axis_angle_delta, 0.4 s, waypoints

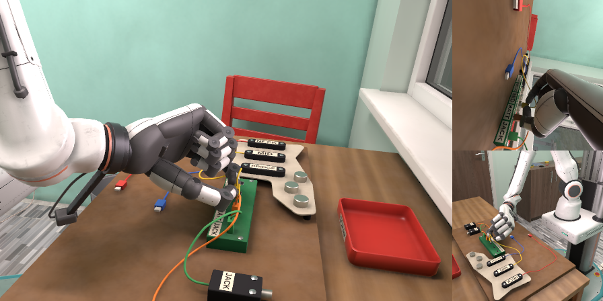R 583 -14 828, 90 6 -43, 1 99 16, 0, tips 24 50 154, 26 79 157, 9 64 89, -15 60 80, -31 59 73. Base. Camera 622 -515 1106, -12 91 -40, 99 15 6

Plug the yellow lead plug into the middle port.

position: 0.0 -0.1 -0.6; rotation: 0.67 0.40 0.63 0.3; gripper: 0.0; thumb: 0.1 0.9 -0.3; index: 0.2 -0.9 -0.5; middle: 0.0 0.0 0.0; ring: 0.0 0.0 0.0; little: 0.1 -0.1 0.0
base: 0.0 0.0 0.0
